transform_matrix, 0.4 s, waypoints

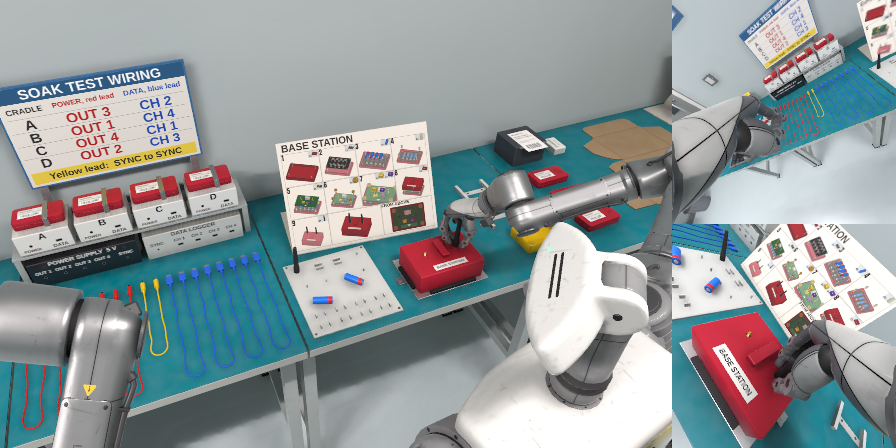R 581 -340 81, -2 0 -100, 97 23 -2, 17, tips 16 33 135, 26 67 135, 7 67 136, -11 44 71. L 438 512 389, 0 0 -100, -100 0 0, 0, tips 27 -85 103, 30 -114 134, 6 -44 70, -11 -41 63. Base. Camera -113 455 998, 65 -40 -65, -54 -84 -1
right matrix: -0.234 0.972 -0.017 0.581 0.972 0.234 -0.001 -0.340 0.003 -0.017 -1.000 0.081; gripper: 0.017; thumb: 0.016 0.033 0.135; index: 0.026 0.067 0.135; middle: 0.007 0.067 0.136; ring: -0.011 0.044 0.071
left matrix: 0.000 -1.000 -0.002 0.438 -1.000 0.000 -0.002 0.512 0.002 0.002 -1.000 0.389; gripper: 0.000; thumb: 0.027 -0.085 0.103; index: 0.030 -0.114 0.134; middle: 0.006 -0.044 0.070; ring: -0.011 -0.041 0.063
base: 0.000 0.000 0.000

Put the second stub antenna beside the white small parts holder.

right matrix: 0.613 0.790 0.001 0.583 0.790 -0.613 0.001 -0.339 0.001 0.000 -1.000 0.082; gripper: 0.018; thumb: 0.016 0.034 0.135; ring: -0.011 0.044 0.070
left matrix: 0.000 -1.000 -0.002 0.439 -1.000 0.000 -0.002 0.512 0.002 0.002 -1.000 0.389; index: 0.031 -0.119 0.132; middle: 0.006 -0.043 0.070; ring: -0.010 -0.040 0.064
